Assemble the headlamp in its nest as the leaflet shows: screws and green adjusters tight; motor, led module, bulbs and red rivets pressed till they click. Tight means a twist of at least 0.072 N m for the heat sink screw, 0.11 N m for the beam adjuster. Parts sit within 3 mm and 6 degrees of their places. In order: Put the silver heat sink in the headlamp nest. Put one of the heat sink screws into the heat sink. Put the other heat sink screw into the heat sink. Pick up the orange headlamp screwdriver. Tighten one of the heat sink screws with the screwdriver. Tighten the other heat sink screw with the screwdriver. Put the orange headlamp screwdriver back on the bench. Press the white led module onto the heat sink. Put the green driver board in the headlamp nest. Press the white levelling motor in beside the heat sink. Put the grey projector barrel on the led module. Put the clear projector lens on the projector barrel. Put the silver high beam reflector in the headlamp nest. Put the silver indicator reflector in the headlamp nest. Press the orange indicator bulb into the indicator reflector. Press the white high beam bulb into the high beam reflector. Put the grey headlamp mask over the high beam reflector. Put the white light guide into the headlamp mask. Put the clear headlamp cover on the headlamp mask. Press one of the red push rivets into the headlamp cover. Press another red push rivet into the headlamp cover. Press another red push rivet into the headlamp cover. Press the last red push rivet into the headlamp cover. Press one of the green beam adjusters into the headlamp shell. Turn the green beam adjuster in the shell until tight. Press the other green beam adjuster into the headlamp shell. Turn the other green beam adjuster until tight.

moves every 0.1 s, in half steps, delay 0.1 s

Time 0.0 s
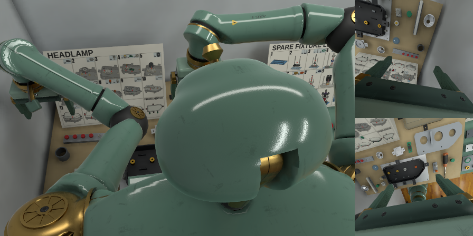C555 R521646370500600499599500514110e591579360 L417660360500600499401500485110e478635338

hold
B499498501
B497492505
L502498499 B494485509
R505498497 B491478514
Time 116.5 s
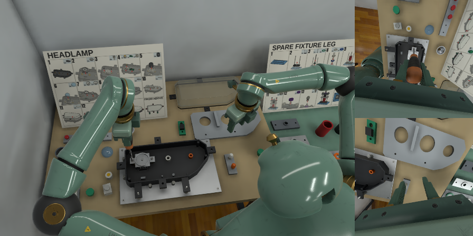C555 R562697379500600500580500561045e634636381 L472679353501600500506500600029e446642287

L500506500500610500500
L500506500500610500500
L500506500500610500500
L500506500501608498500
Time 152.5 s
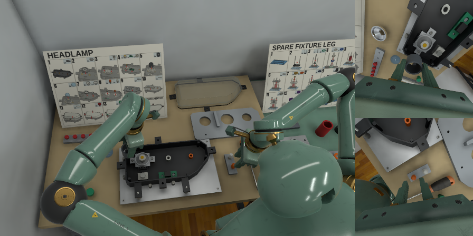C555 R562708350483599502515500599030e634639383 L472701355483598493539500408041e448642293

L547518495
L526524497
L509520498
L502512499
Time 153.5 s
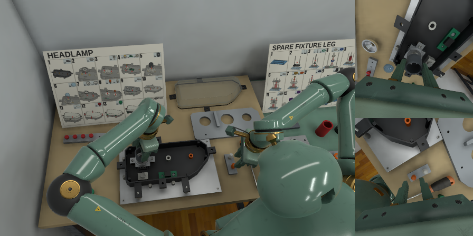C555 R562708350483599502515500599030e634639383 L480706354484599493539500408041e450644298

L502520501
L500522500
L501522498
L500516500
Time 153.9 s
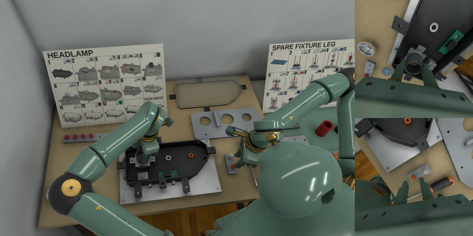C555 R562708350483599502515500599030e634639383 L481710355484598493540500408041e449646299

L500508500
hold
hold
L501498498500500500514
L501498498500500500510
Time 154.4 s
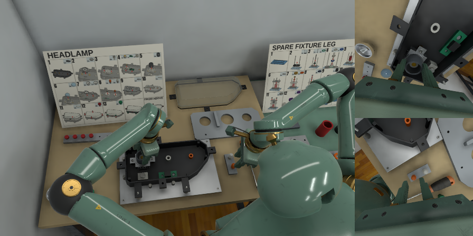C555 R562708350483599502515500599030e634639383 L481712355484599493539500408041e449647299

hold
hold
L500496500
L500480500
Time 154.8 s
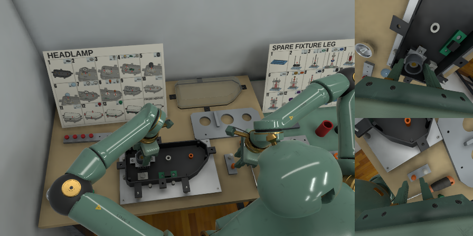C555 R562708350483599502515500599030e634639383 L481712355484599493539500408051e449647299

L496464501
L471458506501500496500
L440466513502500492500
L410484523506500487500
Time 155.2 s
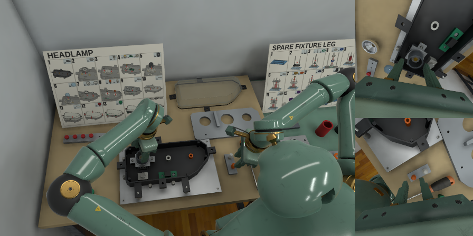C555 R563708350483598502515500599030e634639383 L476705356486599494539499408051e448644295

L396502527506500485500
L399514524506500487500
L410522523507502490500
L433530515504502493500
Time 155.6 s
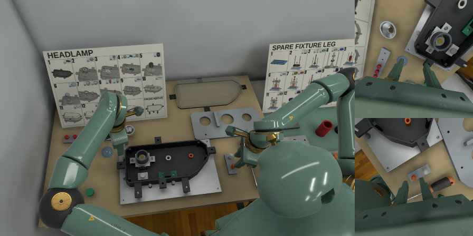C555 R562708350483599502515500599030e634639383 L457705361496600497540499408051e446648291

L455536510503500497500
L477534506502500499500
L493524502
L500512500
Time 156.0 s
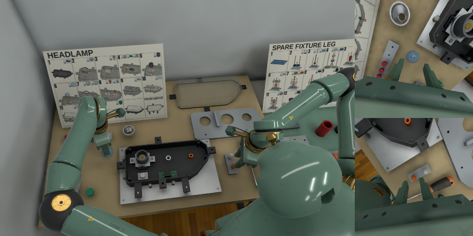C555 R562708350483599502515500599030e634639383 L446712364500600500539500408051e444653292

hold
hold
hold
hold
L501512502500500500507
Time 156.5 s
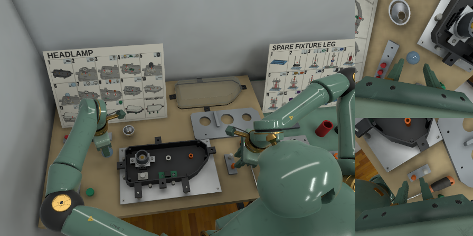C555 R562708350483599502515500599030e634639383 L446714364500600500539500408051e444653292

L503524505
L501534504
L499536502
L500528500
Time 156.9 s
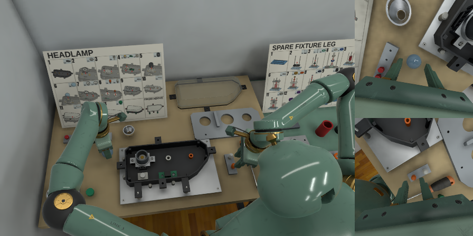C555 R562708350483599502515500599030e634639383 L446720365500600500539500408058e444656293

L501520498
L501510498
hold
hold
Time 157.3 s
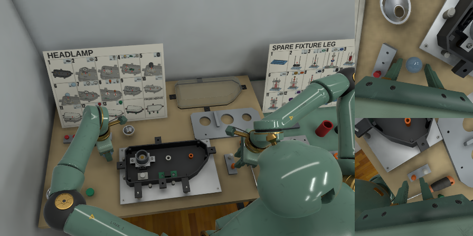C555 R562708350483599502515500599030e634639383 L446724365500600500539500408058e444658293

hold
L502498501500500500460
L502498501500500500460
L501498498500500500460
L501498498500500500490
L502490499500500500490
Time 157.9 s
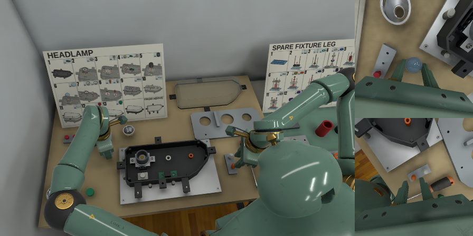C555 R562708350483599502515500599030e634639383 L446724365500600500539500408041e444658293

L504476499500500500490
L514460496
L528446490
L546438485
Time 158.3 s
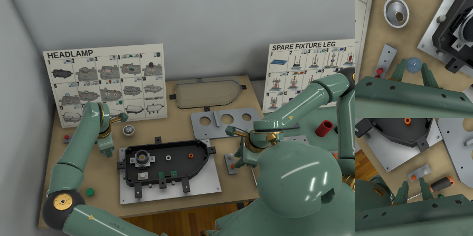C555 R562708350483599502515500599030e634639383 L450716364500600500539500408041e444654292

L566434480
L580438476500498500500
L586444471
L586456471
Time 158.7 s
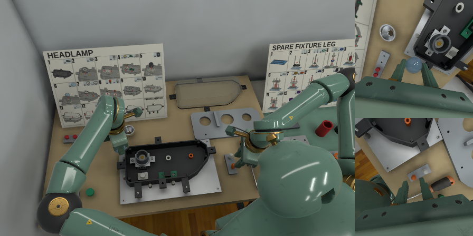C555 R562708350483599502515500599030e634639383 L463705360499600500540501408041e445650290

L578470475
L564488481e508486509
L543510488
L526522491
